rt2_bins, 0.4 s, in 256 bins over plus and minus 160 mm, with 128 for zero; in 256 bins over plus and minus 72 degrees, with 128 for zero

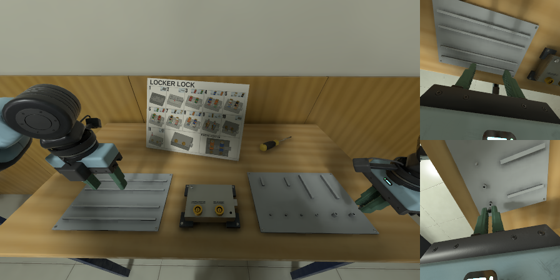R 381 -409 74, 0 -1 -100, 99 -10 0, 9. L 411 261 126, 0 0 -100, 0 -100 0, 60. Base. Head 0 40. Camera 208 0 444, 77 0 -64, 0 -100 0

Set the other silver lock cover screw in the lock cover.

0 128 168 134 128 129 173 240 128 128 128 128 128 128 116 128 128 128 128 128
